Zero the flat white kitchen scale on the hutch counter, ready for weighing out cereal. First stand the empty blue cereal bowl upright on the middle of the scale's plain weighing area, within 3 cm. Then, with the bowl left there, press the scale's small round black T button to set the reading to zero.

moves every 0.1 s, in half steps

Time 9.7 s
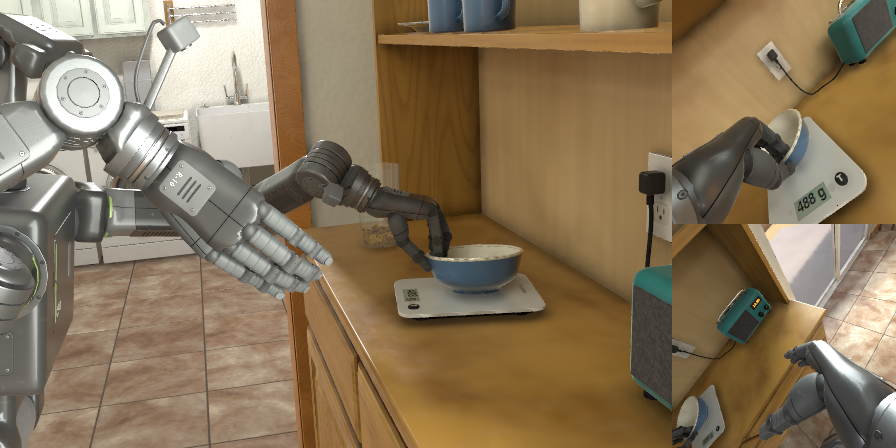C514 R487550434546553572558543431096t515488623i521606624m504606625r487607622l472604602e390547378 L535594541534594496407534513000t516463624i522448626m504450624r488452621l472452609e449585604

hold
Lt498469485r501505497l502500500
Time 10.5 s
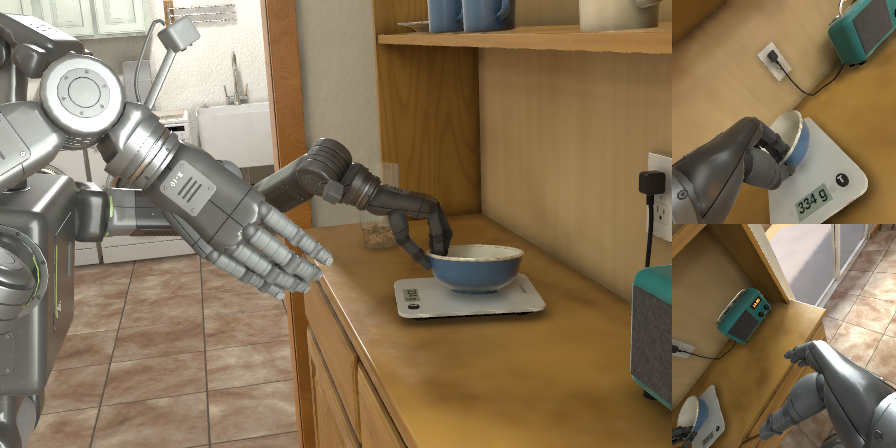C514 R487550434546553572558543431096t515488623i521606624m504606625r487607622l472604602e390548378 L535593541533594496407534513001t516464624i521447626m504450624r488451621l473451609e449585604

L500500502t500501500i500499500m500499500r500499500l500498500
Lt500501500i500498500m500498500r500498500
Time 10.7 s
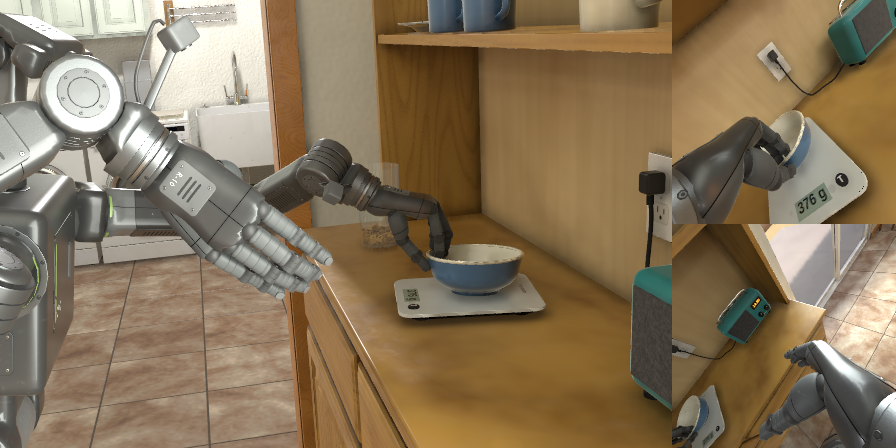C514 R487550434546553572558543431096t515488623i521606624m504606625r487607622l472604602e390548378 L535593541533594496407534513005t516467625i521446626m504449624r487450622l473450609e449585604

L500496502t500501499i500497500m500497500r500497500l500497500
L498494502t500504499i500492500m500491501r501494500l500492500
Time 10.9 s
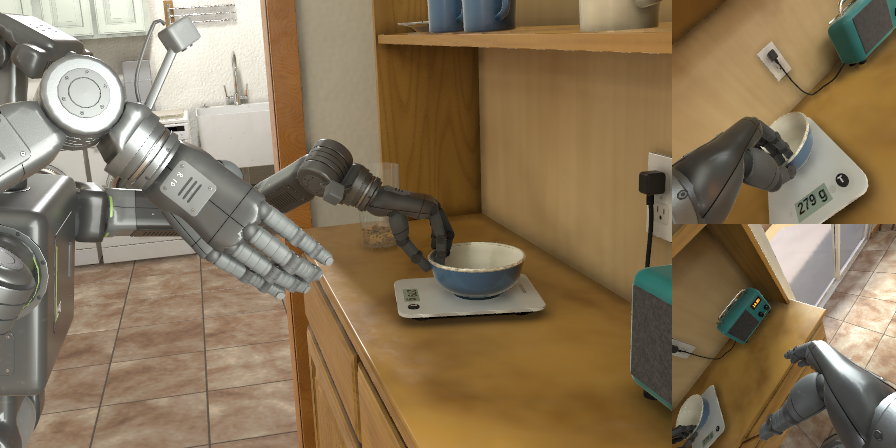C514 R487550434546553572558543431096t515488623i521606624m504606625r487607622l472604602e390548378 L535593541533594496407533513007t516468624i521444626m504447624r488448621l473448609e449585604

L496488502t499510499i500487500m500488501r501486500l499483501
L490476500t499514500i500485500m500485501r500483500l500482501
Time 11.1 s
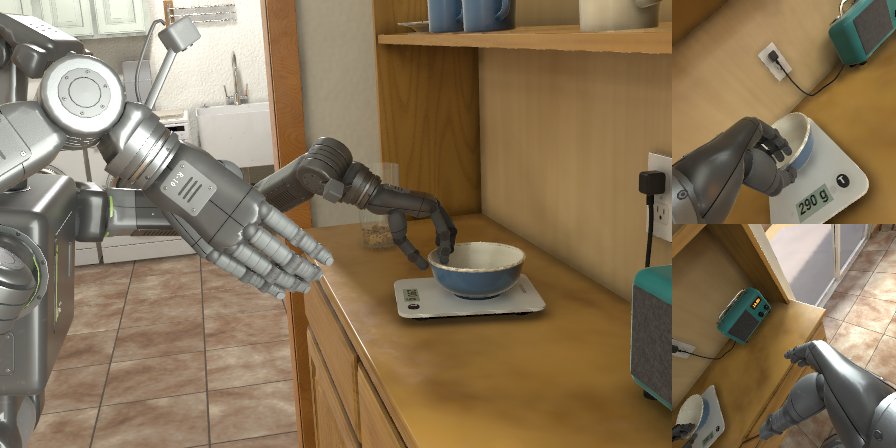C514 R487550434546553572558543431096t515488623i521606624m504606625r487607622l472604602e390548378 L535592541533594495407534513022t516474624i521436626m504438625r488439622l472437610e449584604

L482464493500498498500t499508501m500488501r500489500l500488500
L469462481499494488500t500502501r499492500l501493499
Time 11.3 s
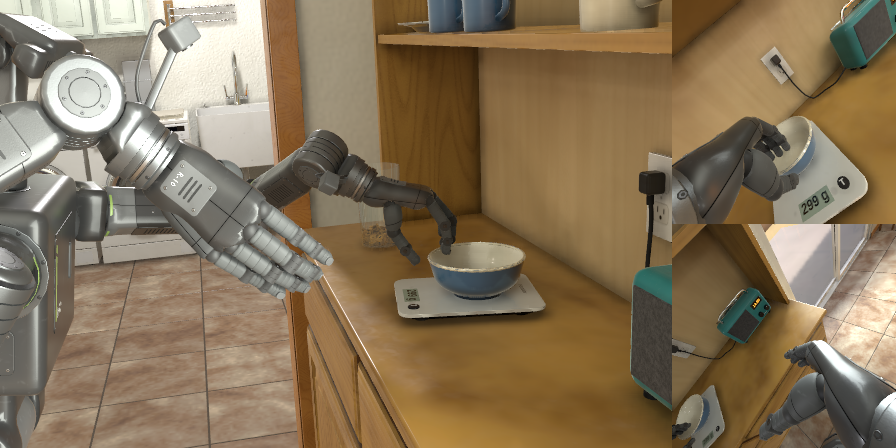C514 R487550434546553572558543431096t515488623i521606624m504606625r487607622l472604602e390548378 L533589540534594496407535512035t515480624i521429626m504430625r488432622l472430610e449583604

L459470466497490476500l500495499
L454488458497488470500
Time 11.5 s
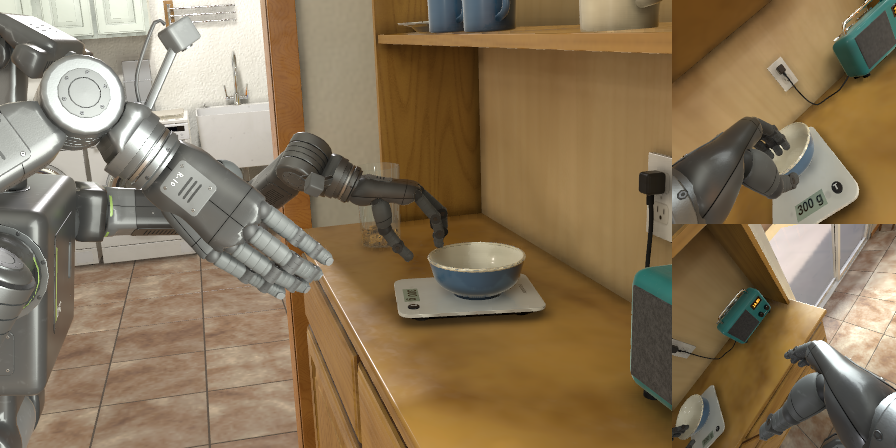C514 R487550434546553572558543431096t515488623i521606624m504606625r487607622l472604602e390548378 L529586536543590496410543508035t515479625i521428626m504429626r487428622l473426609e449584603

L458502456497490470500m500499500
L470514465497492476500
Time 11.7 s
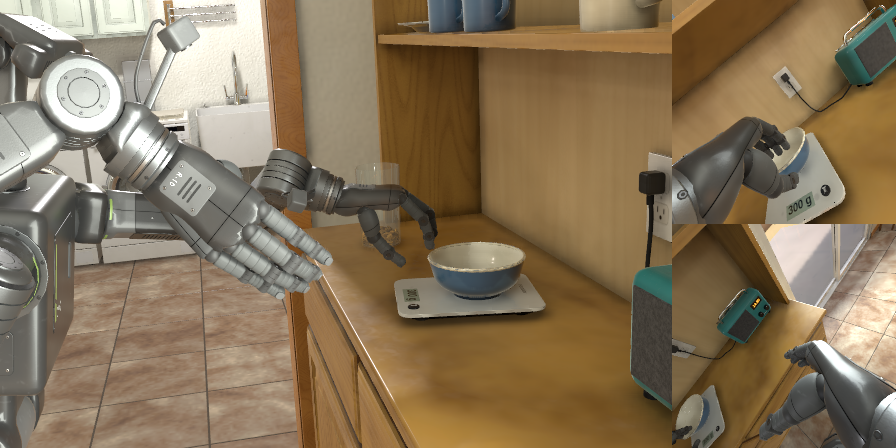C514 R487550434546553572558543431096t515488623i521606624m504606625r487607622l472604602e390548378 L526587532552585497415552505035t515479625i522428626m504428626r487428622l472425609e449587602

L481516477499494482500
L488512489498496490500
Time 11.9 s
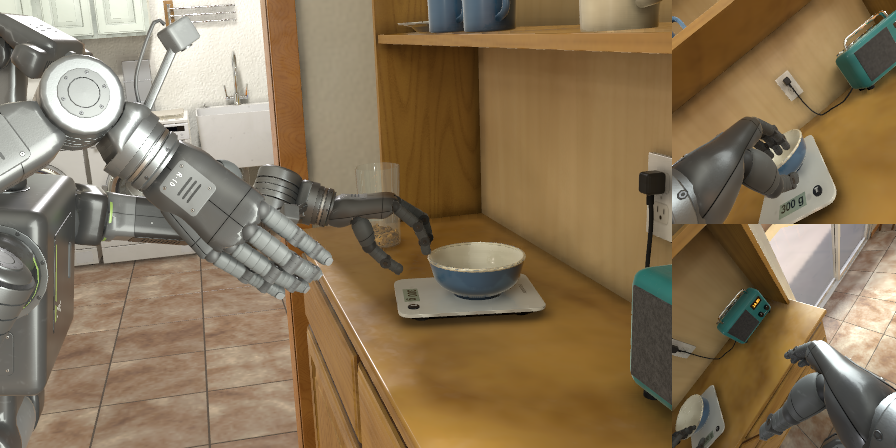C514 R487550434546553572558543431096t515488623i521606624m504606625r487607622l472604602e390548378 L525588530557582498418557503035t515479625i522428626m504428626r487428622l472425609e449590601

hold
hold
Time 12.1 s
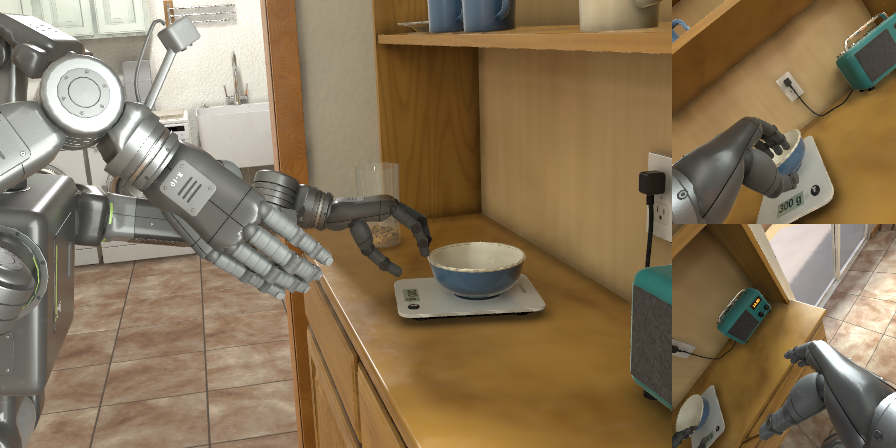C514 R487550434546553572558543431096t515488623i521606624m504606625r487607622l472604602e390547378 L524589529558582498418558503035t515479625i522428626m504428626r487428622l472425609e448591601

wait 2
Lt515493500i500490500m500495501r500499500
Lt540474492i502465496m500474503r499488502l499496500
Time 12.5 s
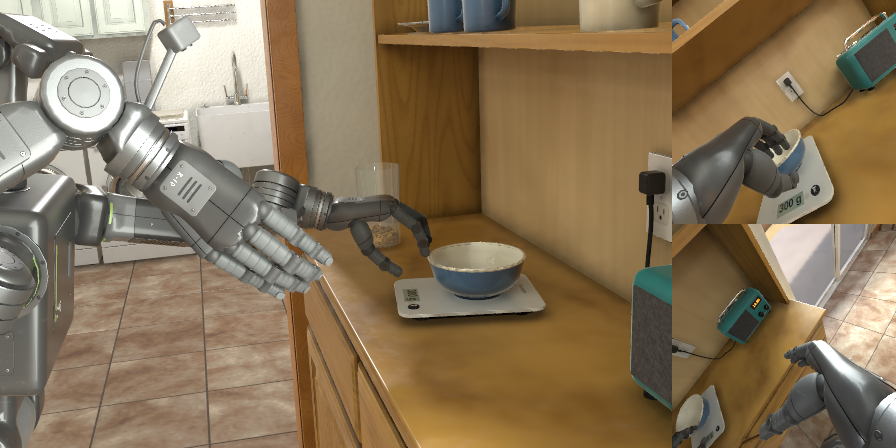C514 R487550434546553572558543431096t515488623i521606624m504606625r487607622l472604602e390547378 L524589529557582498418558503036t519477625i522426626m504427626r487428622l472425609e448591601

Lt550454477i504442482m500453499r498467500l495484497
Lt534441461i504448477m500439485r496441485l491471491
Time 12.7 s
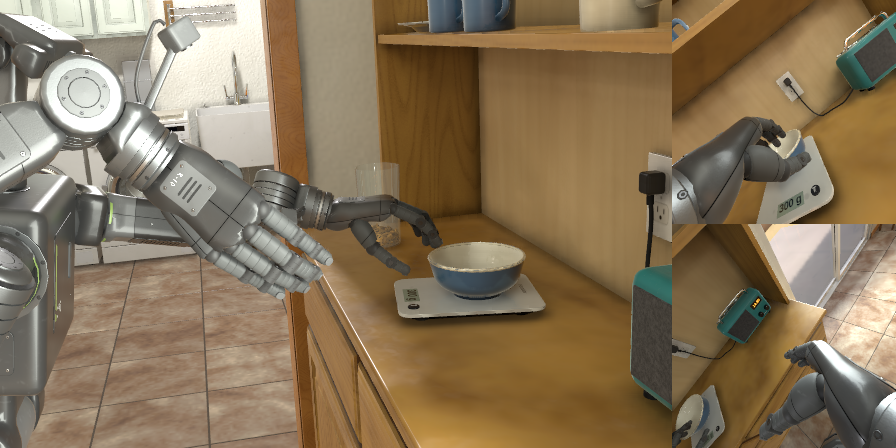C514 R487550434546553572558543431096t515488623i521606624m504606625r487607622l472604602e390547378 L524589529557582498418557503044t556455617i524391621m504400629r486413624l471419609e448591601

Lt500441456i503466476m500453479r496445476l491464483
Lt488463471m500474483r498470482l494473484
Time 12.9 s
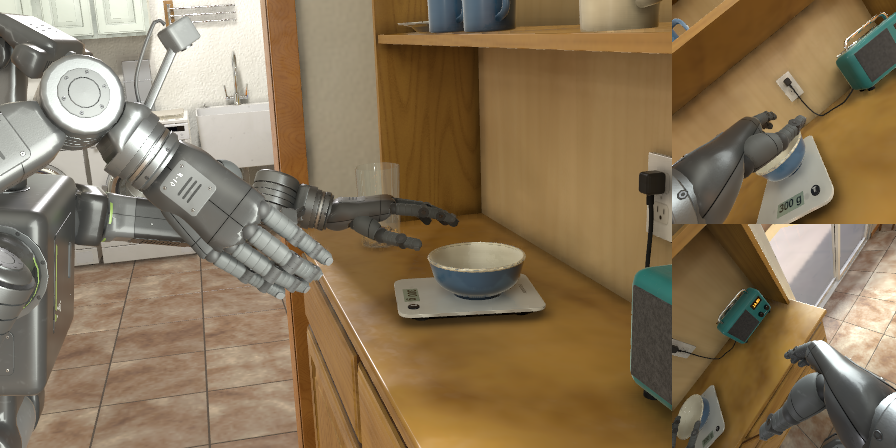C514 R487550434546553572558543431096t515488623i521606624m504606625r487607622l472604602e390547378 L524589529557582498418557503036t571414586i526363604m504362615r483369610l464395600e448591601

Lt491486490i500497497m500489491r500490492
Lt498501502i496512512m500501501r500497497l499494494
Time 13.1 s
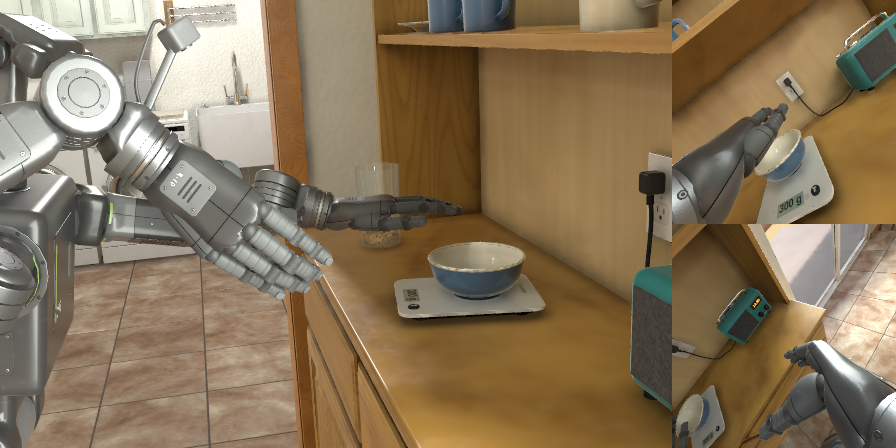C514 R487550434546553572558543431096t515488623i521606624m504606625r487607622l472604602e390547378 L524589529557582498418557503029t561399576i526359600m504352607r483360602l461382590e448591601

Lt498514510i491541527m499536517r500518511l500504503
Lt487527513i491571526m500586505r504570514l505540515
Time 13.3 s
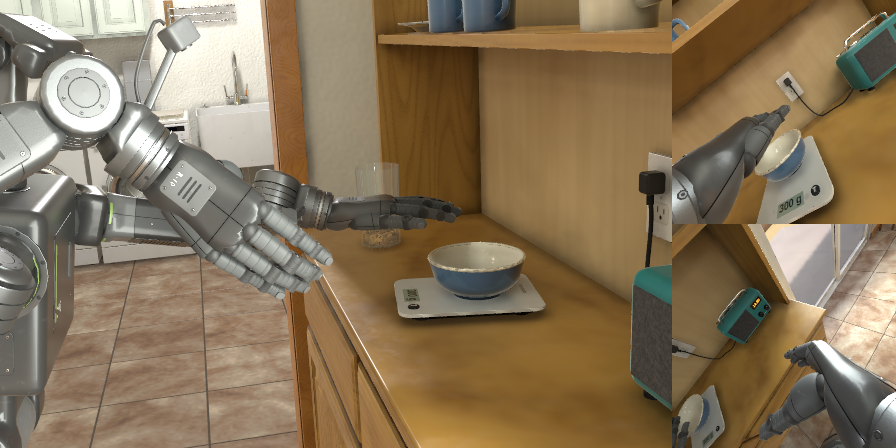C514 R487550434546553572558543431096t515488623i521606624m504606625r487607622l472604602e390547378 L524589529557582498418557503020t561404581i522374614m504364616r483364605l461382590e448591601

Lt475538507i495575512m502591468r507595481l513574497
Lt463542494i500549500m503559453r506572454l514568467
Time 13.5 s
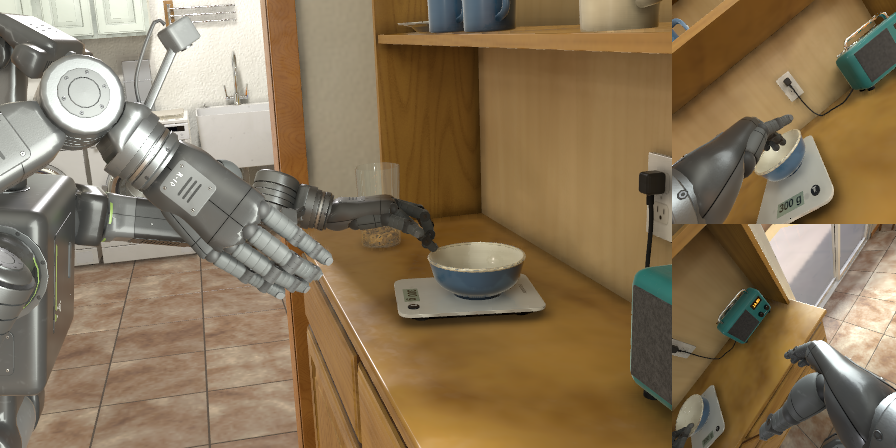C514 R487550434546553572558543431096t515488623i521606624m504606625r487607622l472604602e390547378 L524589529557582498418557503000t554412589i515426629m504438611r487432613l473425603e448591601

Lt469542492i501520497r503528457l504536458
Lt471542490i500508498m501503489r501504481l505507474
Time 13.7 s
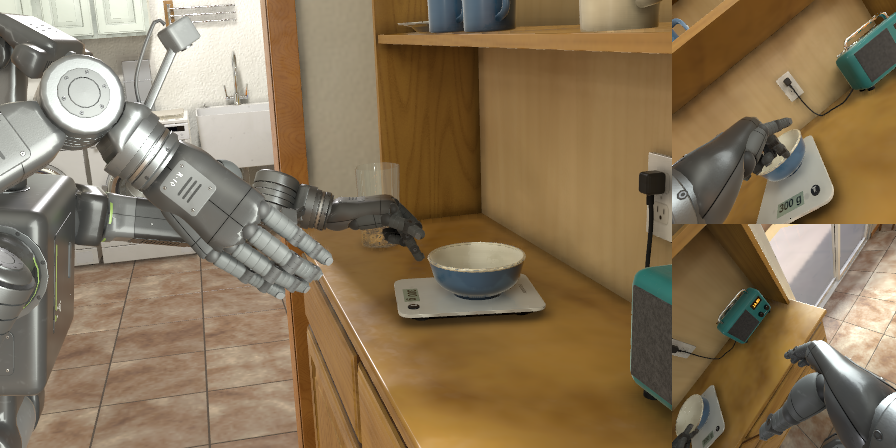C514 R487550434546553572558543431096t515488623i521606624m504606625r487607622l472604602e390547378 L524589530557582498418557503000t551414591i515440628m506456581r490460575l474462569e448591601

Lt474540491r500501493l503500492
L498500502t475541490i499505498m500500496r500500495l501500497e502494502
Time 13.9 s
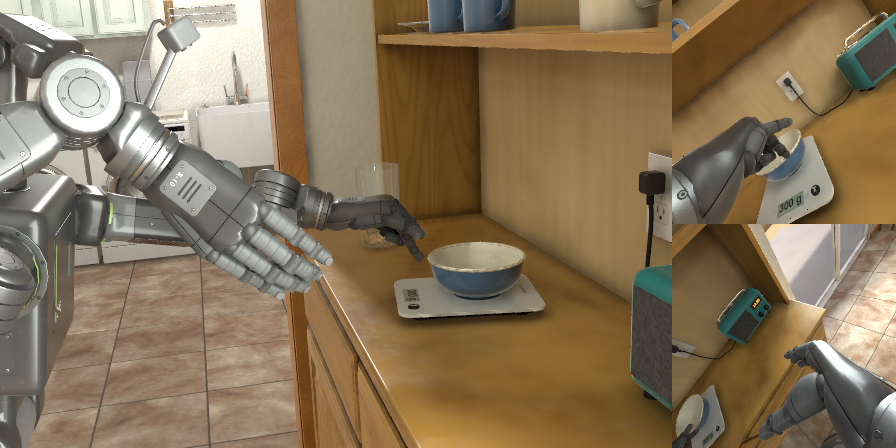C514 R487550434546553572558543431096t515488623i521606624m504606625r487607622l472604602e390547378 L524589530557582498418557503000t552413591i515440627m506456578r490460570l477461561e448591601

L498514502i498504498e498500502
L498530500t486545483i498503499
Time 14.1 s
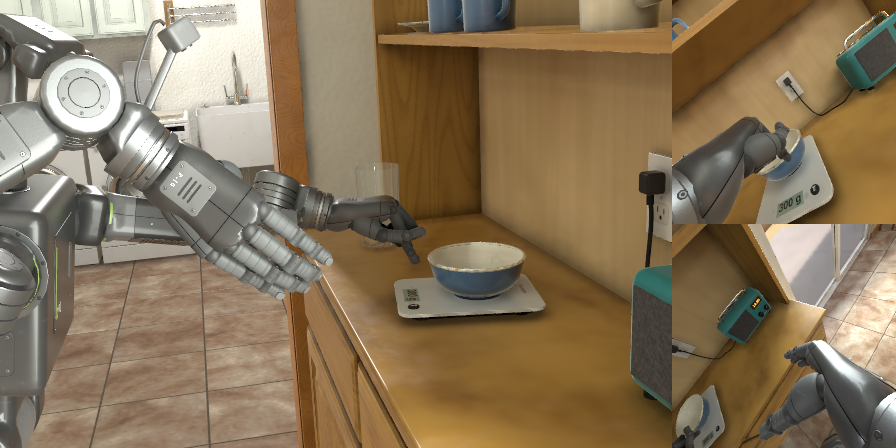C514 R487550434546553572558543431096t515488623i521606624m504606625r487607622l472604602e390548378 L524590530557582498418557503000t536424586i516448626m506456575r490460567l477462560e448591601

L498542500t489532495i498504499
L498548502t494511500i498500500
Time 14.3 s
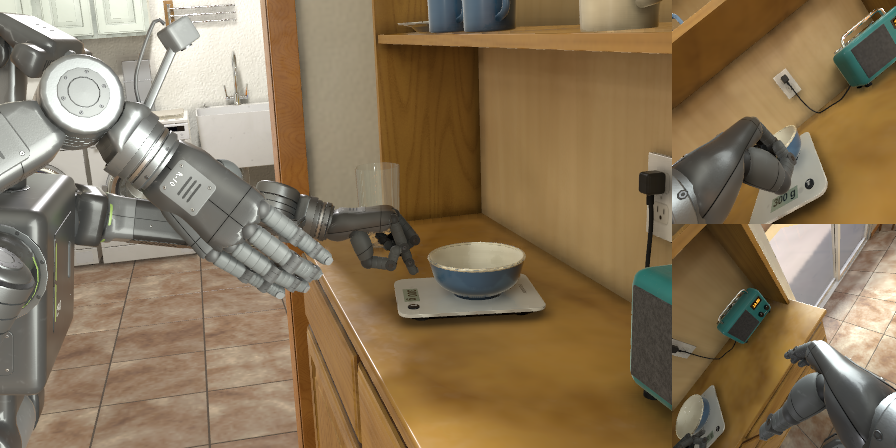C514 R487550434546553572558543431096t515488623i521606624m504606625r487607622l472604602e390547378 L524595529557582498418557503000t526454581i517449625m506456575r490460566l477461560e447595602

L500544502t497502499i498502499
L500538502t498502499
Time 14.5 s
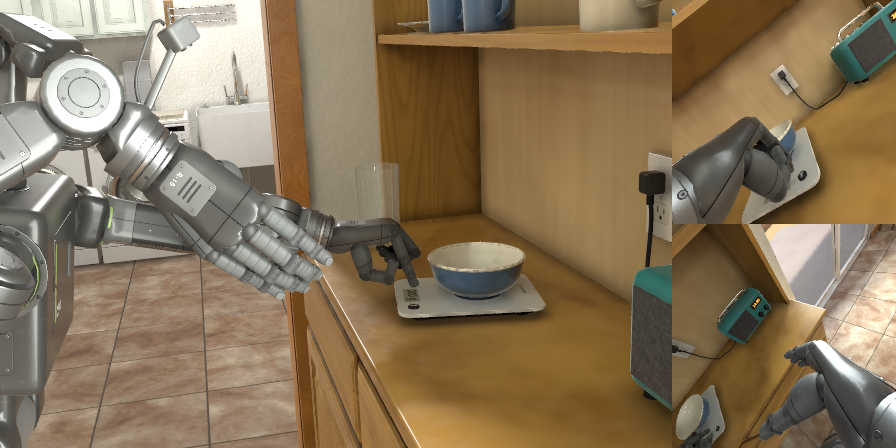C514 R487550434546553572558543431096t515488623i521606624m504606625r487607622l472604602e390547378 L524599529557582498418557503000t525455581i517450625m506456575r490460566l477461560e446596602

L498528502t498501499i499501499
L498520502t498501500i499501500
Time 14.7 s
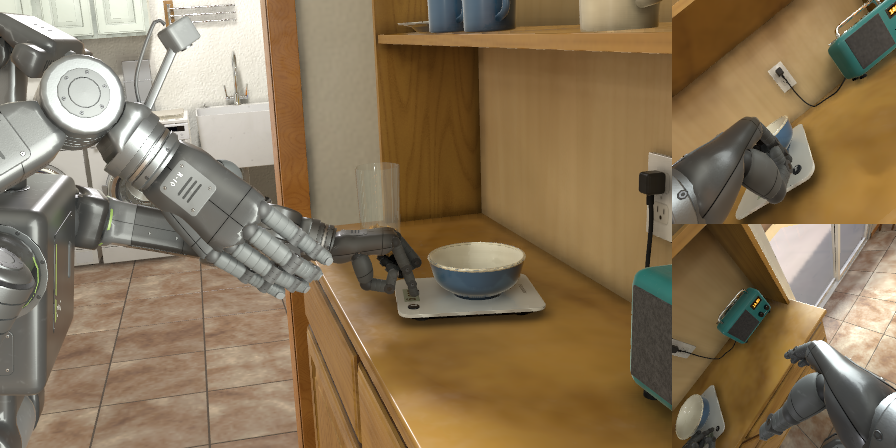C514 R487550434546553572558543431096t515488623i521606624m504606625r487607622l472604602e390547378 L524602529557582498418557503000t524456580i517451625m506456575r490460566l477461560e445598602

L498514502i499502499
L498512502t499500500i499501500
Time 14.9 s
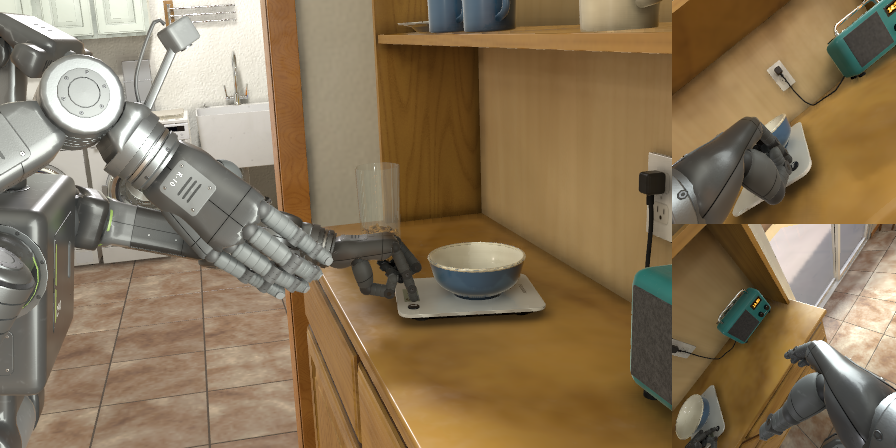C514 R487550434546553572558543431096t515488623i521606624m504606625r487607622l472604602e390547378 L524604529557582498418557503000t523456580i517451625m506456575r490460566l477461560e445599602

L498510502t499500500
L498508502e502498500
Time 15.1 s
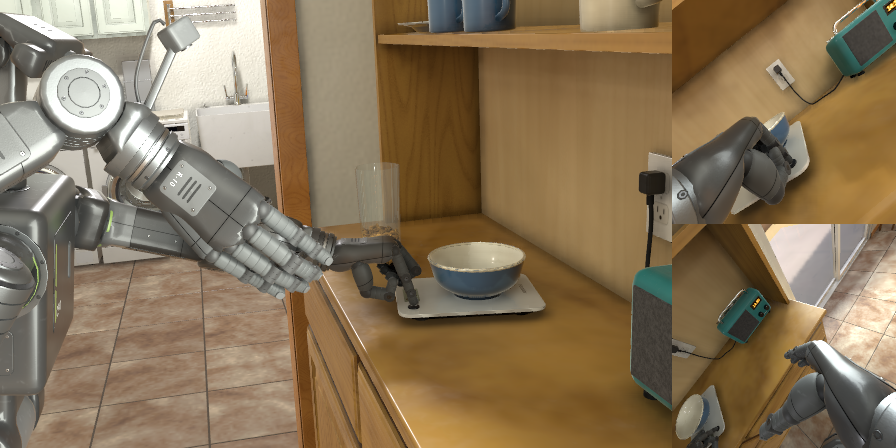C514 R487550434546553572558543431096t515488623i521606624m504606625r487607622l472604602e390547378 L524605529557582498418557503000t522456580i517451625m506456575r490460566l477461560e444600602

Lt499500500i500501500
hold
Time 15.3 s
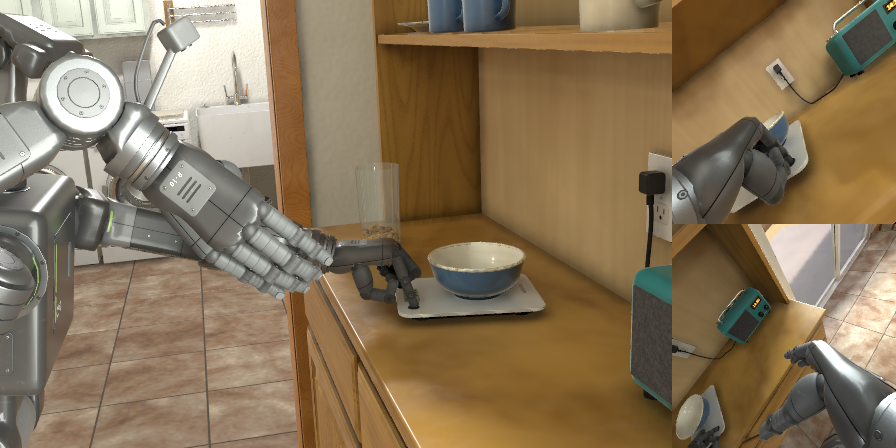C514 R487550434546553572558543431096t515488623i521606624m504606625r487607622l472604602e390548378 L524605529558582498418558503000t522456580i517451625m506456575r490460566l477461560e445600602

L500500502
hold
Li500502499
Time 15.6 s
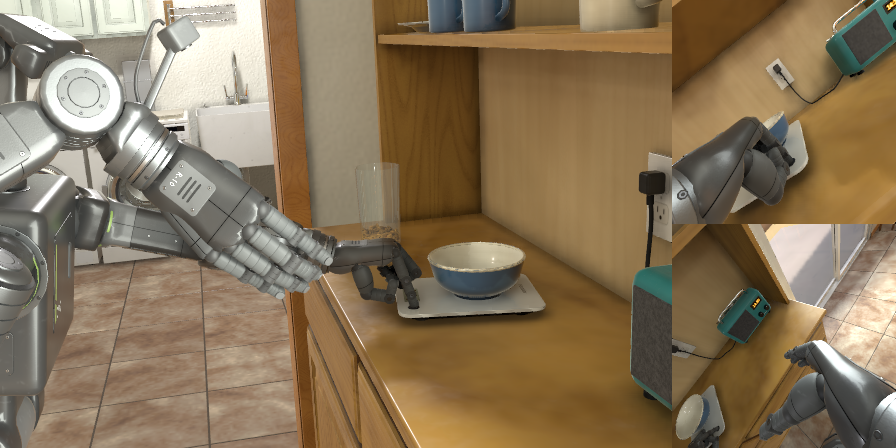C514 R487550434546553572558543431096t515488623i521606624m504606625r487607622l472604602e390548378 L524605529557582498418558503000t521456580i517451625m506456575r490460566l477461560e445600602

L498488502
L496470502i500503499
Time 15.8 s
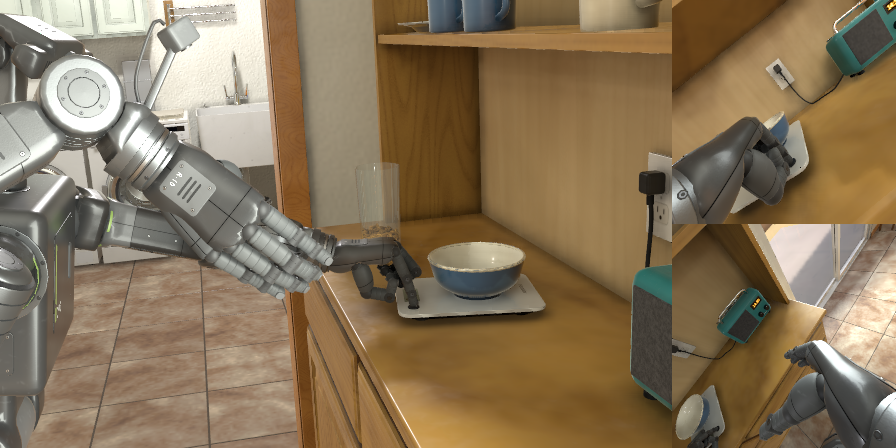C514 R487550434546553572558543431096t515488623i521606624m504606625r487607622l472604602e390548378 L524604529557582498418557503000t521456580i517452624m506456575r490460566l477461560e445599602

L488444501i500502500
L476420501
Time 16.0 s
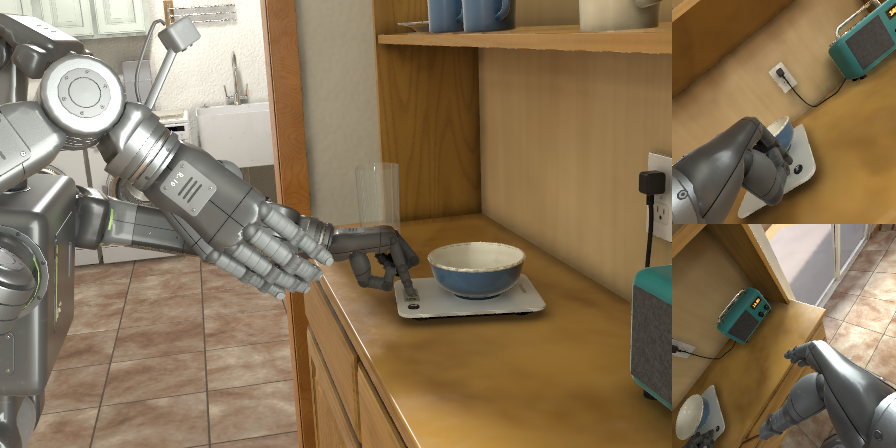C514 R487550434546553572558543431096t515488623i521606624m504606625r487607622l472604602e390548378 L523599529557582498418557503000t521456580i517453624m506456575r490460566l477461560e446597602

L460406502i500499500e516452503
L442402503e514446505
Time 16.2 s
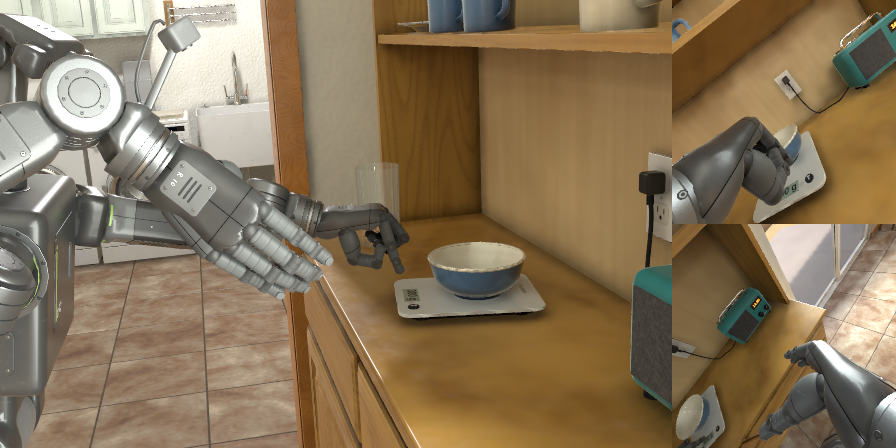C514 R487550434546553572558543431096t515488623i521606624m504606625r487607622l472604602e390548378 L519589529558582498418558503000t521456580i518454624m506456575r490460566l477461560e447593602

L434412505i500498501
L432428505i500498501
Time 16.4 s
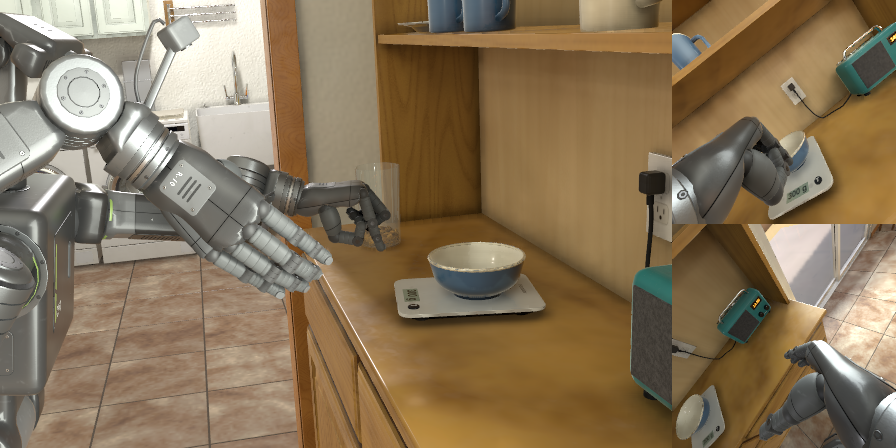C514 R487550434546552572558543431096t515488623i521606624m504606625r487607622l472604602e390547378 L512581530558582498418558503000t521456580i518454624m506456575r490460566l477461560e448588603

L442448503
L456464504
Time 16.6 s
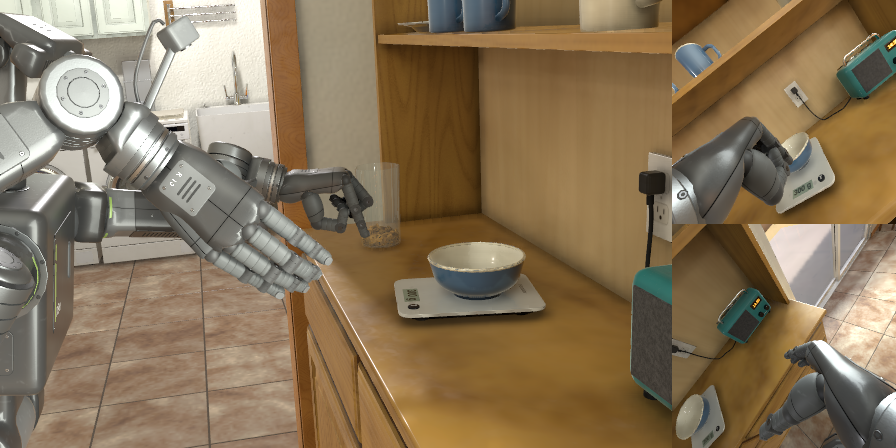C514 R487550434546552572558543431096t515488623i521606624m504606625r487607622l472604602e390547378 L507576530558582498418558503000t521456580i518453624m506456575r490460566l477461560e449586603

L472478503
hold
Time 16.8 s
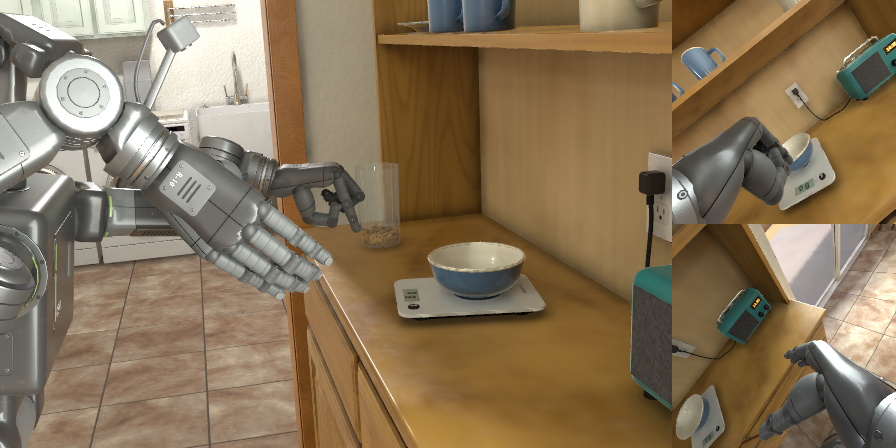C514 R487550434546552572558543431096t515488623i521606624m504606625r487607622l472604602e390547378 L504574530558582498418558503000t521456580i518453624m506456575r490460566l477461560e449585603

hold
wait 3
Lt500499502i499496501
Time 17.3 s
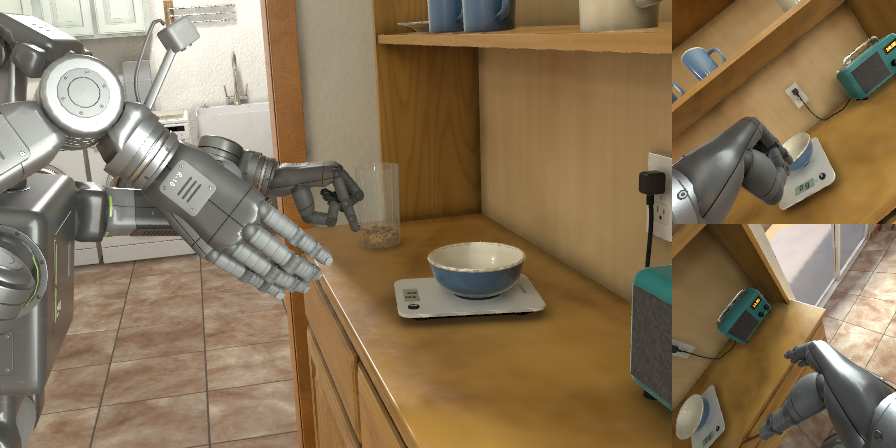C514 R487550434546553572558543431096t515488623i521606624m504606625r487607622l472604602e390547378 L504574530557582498418557503000t521456580i518453624m506456575r490460566l477461560e449584603

Lt499501515i498482504m500499511r500501505l500500501
Lt497517537i500468504m498486534r499498526l501503514
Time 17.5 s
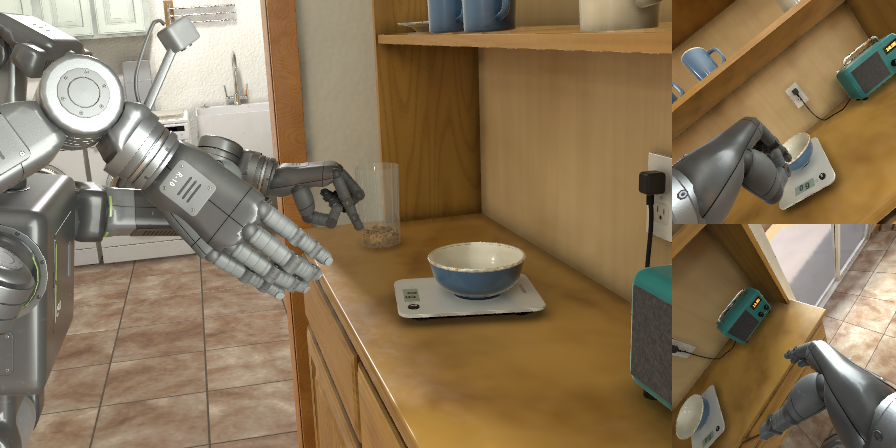C514 R487550434546553572558543431096t515488623i521606624m504606625r487607622l472604602e390547378 L504574530557582498418557503000t521456591i516442627m506456582r490461570l478462561e449584603

Lt495545540i501451500m498463546r498471550l499490538
Lt495551525i504463498m498444536r498443547l495457546
